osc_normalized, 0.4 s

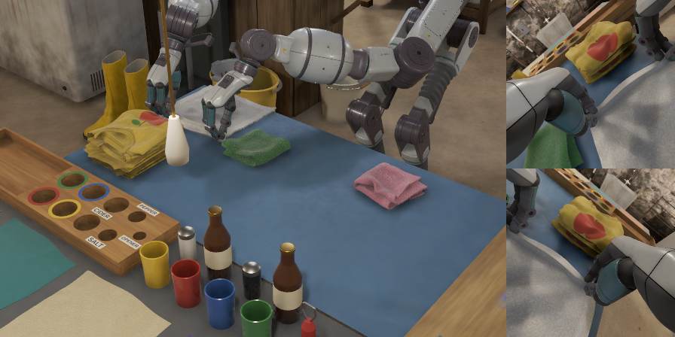R 1009 -225 821, 3 1 -100, 99 12 3, 0, tips 22 52 150, 30 71 154, 6 68 152. L 1003 -21 821, 4 0 -100, -99 15 -4, 0, tips 22 -52 151, 31 -70 154, 6 -68 152. Base. Camera 2213 1158 1805, -63 -55 -55, -65 76 -3

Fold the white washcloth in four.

[-0.045, 0.000, 0.176, -0.013, -0.092, 0.000, 1.00, 0.000, 0.000, 0.000, 0.003, -0.006, 0.002, 0.000, 0.000, 0.000, -0.048, 0.002, 0.172, 0.001, -0.086, -0.012, 1.00, 0.005, -0.006, -0.004, 0.000, 0.000, 0.000, 0.000, 0.000, 0.000, 0.000, 0.000, 0.000]
